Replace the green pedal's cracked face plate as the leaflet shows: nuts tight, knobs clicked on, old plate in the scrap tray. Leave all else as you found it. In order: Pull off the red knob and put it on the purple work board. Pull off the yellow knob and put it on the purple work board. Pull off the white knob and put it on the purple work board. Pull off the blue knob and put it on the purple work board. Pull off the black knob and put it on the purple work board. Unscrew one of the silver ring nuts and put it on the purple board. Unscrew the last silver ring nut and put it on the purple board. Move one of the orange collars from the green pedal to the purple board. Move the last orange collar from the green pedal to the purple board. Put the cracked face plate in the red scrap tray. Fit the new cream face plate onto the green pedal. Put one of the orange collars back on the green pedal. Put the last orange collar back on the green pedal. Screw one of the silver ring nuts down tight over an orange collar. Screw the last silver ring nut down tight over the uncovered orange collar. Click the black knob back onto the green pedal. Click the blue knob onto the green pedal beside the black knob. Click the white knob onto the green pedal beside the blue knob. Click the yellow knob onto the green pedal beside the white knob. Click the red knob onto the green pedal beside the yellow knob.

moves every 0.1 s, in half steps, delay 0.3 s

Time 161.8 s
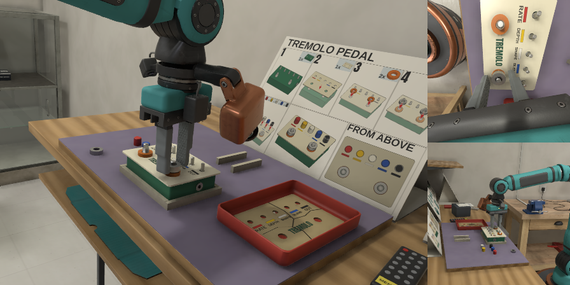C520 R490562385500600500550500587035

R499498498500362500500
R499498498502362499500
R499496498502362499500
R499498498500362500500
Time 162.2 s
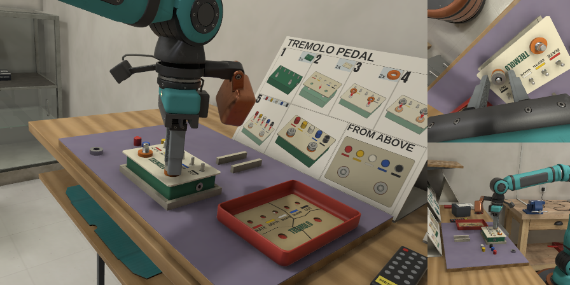C520 R490562385500600500469500595035

R500498497500362500500
R500498497500362500500
R499498498501362502500
R499498498498362501500
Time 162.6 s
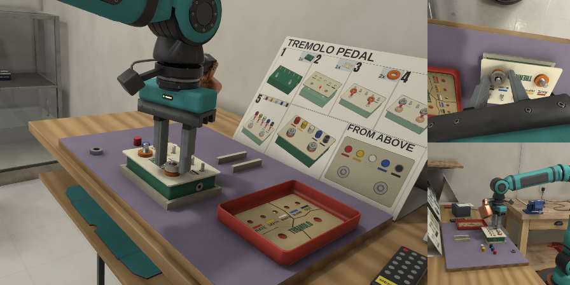C520 R490562385501600500409501541035

R500498500498362501500
R500498500500362500500
R499498498500380500500
R499498498500412500500
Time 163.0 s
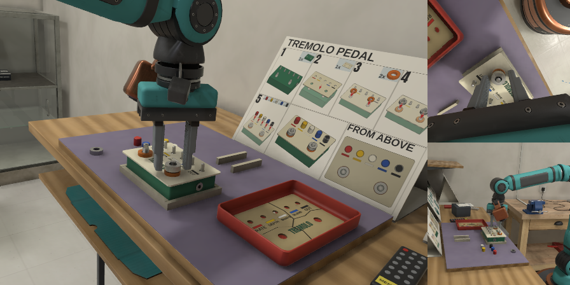C520 R490562385500600500409500460035

R499498498500448500500
hold
hold
hold
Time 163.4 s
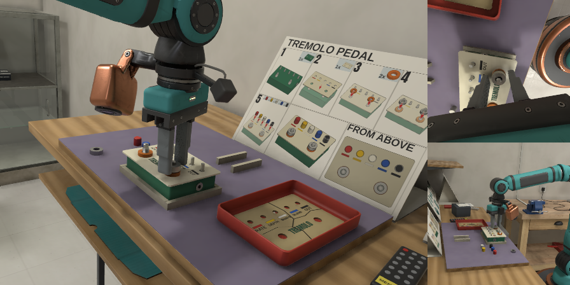C520 R490562385500600500459500409035

R499496498500500500465
hold
hold
hold
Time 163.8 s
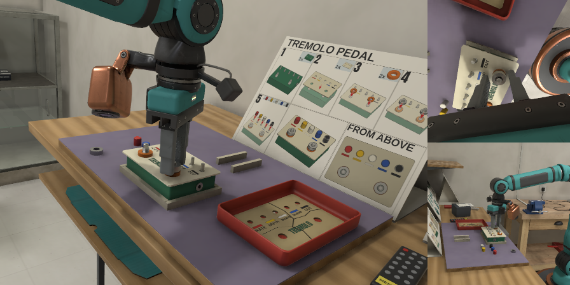C520 R490562385500600500468500405035

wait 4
R497496500
hold
hold
R498496501500546500500
R500496500500594500500
R499496498500628500500
R499498498500636500500
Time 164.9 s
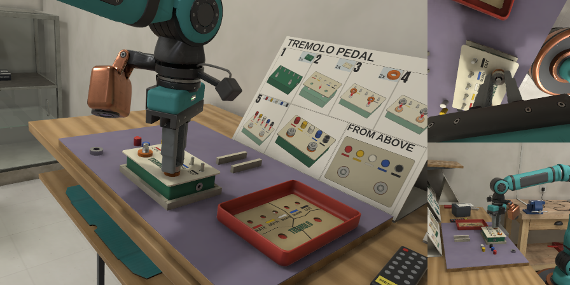C520 R490562385500600500468500405022

R499498498500638500500
R499498498500638500500
R499498498500638500500
R499498498500638500500
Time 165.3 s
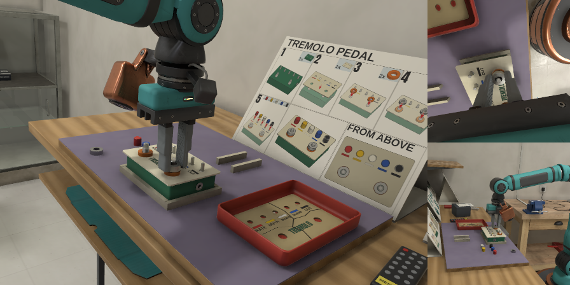C520 R490562385500600500418500443022

R499498498502638499500
R499498498502638499500
R499496498500638500500
R499496498500638500500
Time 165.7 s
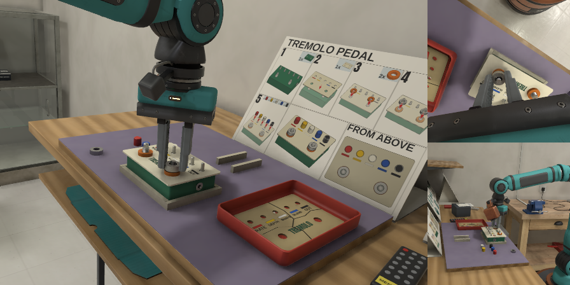C520 R490562385500600500403500523022

R499496498500638500500
R499496498500638500500
R499496498500640500500
R499496498500640500500
